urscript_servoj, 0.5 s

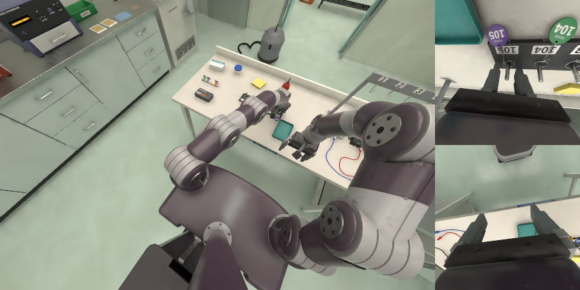R joints -11 13 29 105 0 32 11, 398 -122 147, 0 0 -100, 0 100 0, 94. L joints -15 83 3 33 -1 30 1, 725 15 34, 49 -12 -86, 25 97 0, 32. Torso joints 761. Camera -4 32 766, 37 23 -90, 53 -85 0
servoj([-0.1953, 0.2296, 0.5124, 1.8381, 0.0038, 0.5603, 0.1909]) # right
rq_move(0) # right
servoj([-0.2579, 1.4564, 0.0468, 0.5735, -0.0121, 0.5287, 0.0145]) # left
rq_move(167) # left
set_torso([0.761])

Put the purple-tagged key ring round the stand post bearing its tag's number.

servoj([-0.1954, 0.2286, 0.5128, 1.8394, 0.0037, 0.5594, 0.1911]) # right
servoj([-0.2581, 1.3066, 0.0832, 0.6806, -0.0106, 0.5612, 0.0135]) # left
rq_move(151) # left
